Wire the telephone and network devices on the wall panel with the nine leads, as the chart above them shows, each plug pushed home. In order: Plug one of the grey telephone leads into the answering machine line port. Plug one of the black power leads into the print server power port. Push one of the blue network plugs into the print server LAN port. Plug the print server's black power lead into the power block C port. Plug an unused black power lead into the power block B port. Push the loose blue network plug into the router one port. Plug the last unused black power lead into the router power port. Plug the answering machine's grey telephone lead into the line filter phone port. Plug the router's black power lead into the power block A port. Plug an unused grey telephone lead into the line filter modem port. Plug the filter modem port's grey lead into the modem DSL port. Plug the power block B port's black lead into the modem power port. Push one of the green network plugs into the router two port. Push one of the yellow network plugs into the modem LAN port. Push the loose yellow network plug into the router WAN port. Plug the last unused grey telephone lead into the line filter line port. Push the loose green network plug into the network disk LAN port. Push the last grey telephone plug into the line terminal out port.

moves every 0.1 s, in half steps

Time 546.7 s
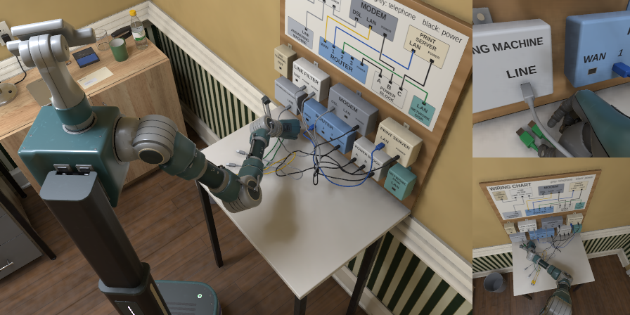C550 R529808547499579561600500502017t514523624i515567625m507544575r490540566l479539559e484760436

R496460503500522500500
R496468514500530500500
R495484520500532500500
R497510521500528500500
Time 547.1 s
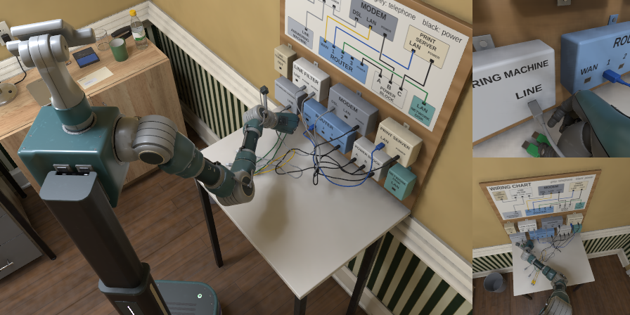C550 R529802550511579560598500481014t515526624i515567625m507544575r490540566l479539559e479763443

R496530514500522500500t500501500
R497536505501512498500
R496530500
R497522496t501500500e502498505
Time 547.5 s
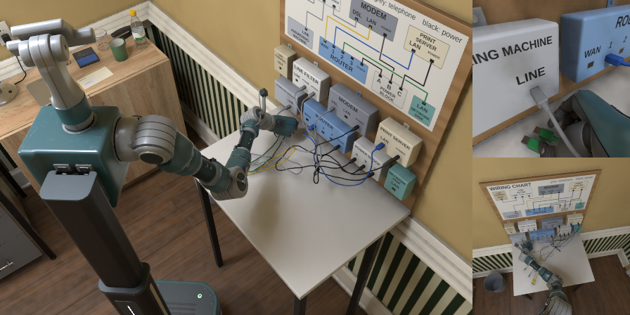C550 R529808551516578560596500474013t516527624i515567625m507544575r490540566l479539559e474764449

R497516496
R498512499
Rt498500500
Rt498499501
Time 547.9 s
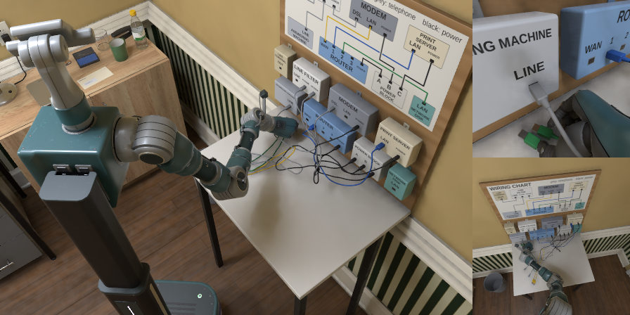C550 R529810551516579560597500474013t517528624i515567625m507544575r490540566l479539559e474764449

hold
Rt497499501
R499496497t497498500
R499490497t497502500i500498500
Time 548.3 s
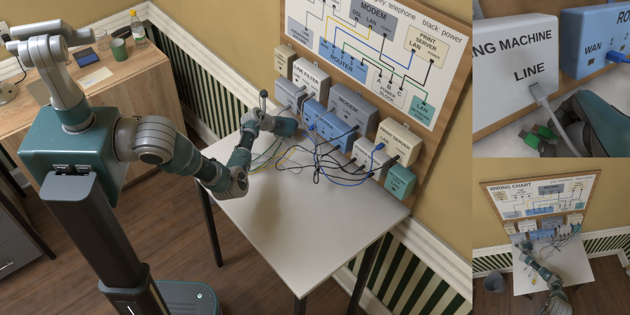C550 R529809551516579560596500474013t515527625i515567625m507544575r490540566l479539559e474764449

R502490496t499504499i501498500m500500499
R504494495t501515496i502488497m500500497r500500498l500501499
R504500495t503526491i504477492r500500497l501500497
R500504496t504529487i505472487m500500497r500500497l501500497
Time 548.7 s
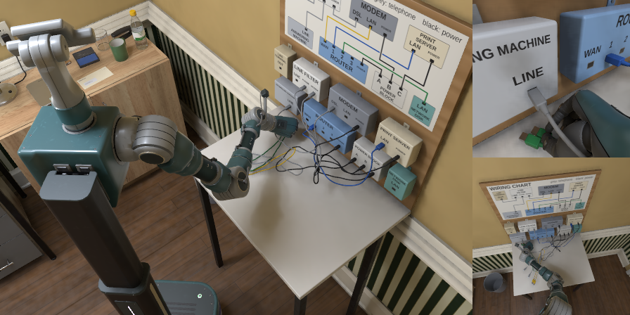C550 R530809551516579560596500474000t516540622i517556623m507544572r490540564l479539557e475763449

R496508498t502516493i503484493m500500497r500500497l501500497
R496512498t501509497i501491497m500500497r500500497l501500497
Rt500506498i500494498m500500497r500500497
Rt499504499i499495499m500500497r500500497l500500498
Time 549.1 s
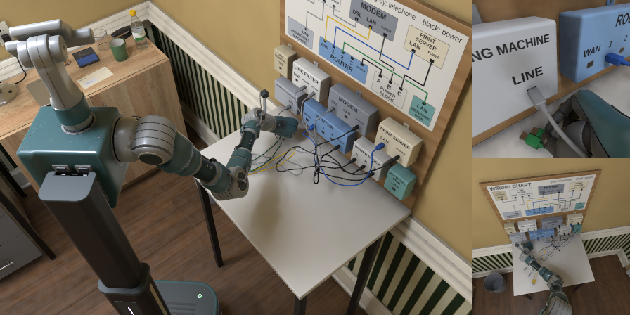C550 R530809551517578560597500474000t517541622i517556623m507544568r491540560l480539554e475763449

Rt499502500i499498500m500500497r500500497l500500498
R497512496t499499501i499500501m500500497l500501498
Rt499501500i499499500m500501498r499501499l500501499
R497510496t501511496i502490496r499502500l500502500
R497506496t502521490i504480490
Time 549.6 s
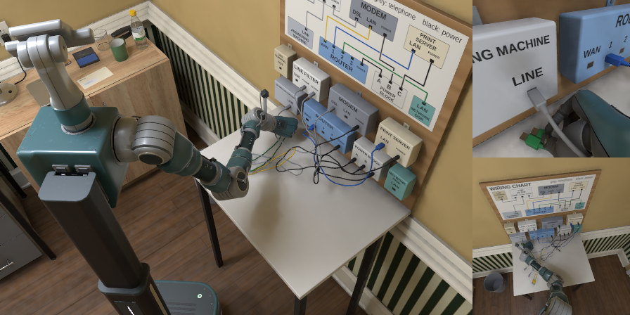C550 R530809551517578560597500474000t516540622i517555624m507544565r490540558l479540552e475763449

R499506488t503525488i505477488m500500499r500502499l500501500
R502504481i504477487l500500499
R506506474m500500498r500501498l500500499
R507506472t502527487i505476488r500501498
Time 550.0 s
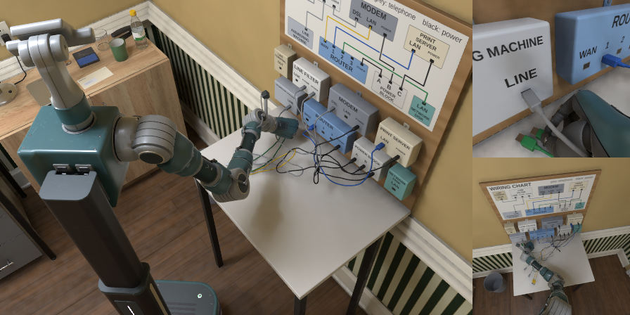C550 R531809549516578560597500474000t517540623i517554623m507545564r490542557l478541552e475764447

R506504474t501525488i504478489l500501499
R505504476t500523489i503480490
R502506481t500520491i503483492
R501504489t500517493i502487494
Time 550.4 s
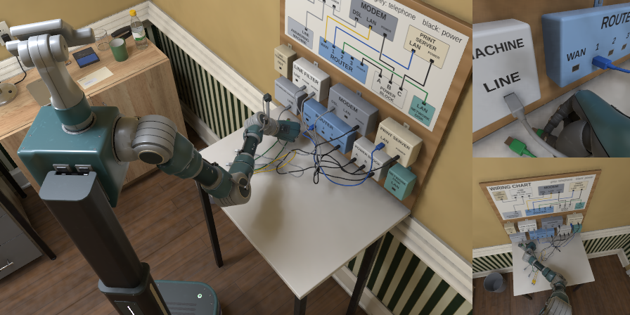C550 R532809545516578560596500474000t518540623i518554624m507545563r490543556l478542551e476764443

R499496493t499514494i501489495
R498488495t499513495i501490496
R499482497t499507498i500495498m500500502r500499502l500499501
R498480499t499495500i499505500m500500504r500499504l501498505
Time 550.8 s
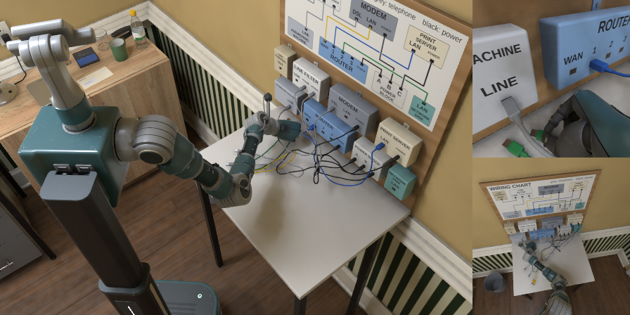C550 R533808544516579559596500473000t516541623i517554624m507545563r490543556l478542551e476764442

R496486498t499487501i498512501m499499510r500497507
Rt499485502i498513502r500498508l500499504
hold
Rt500495501i499503501m500500502l500500502
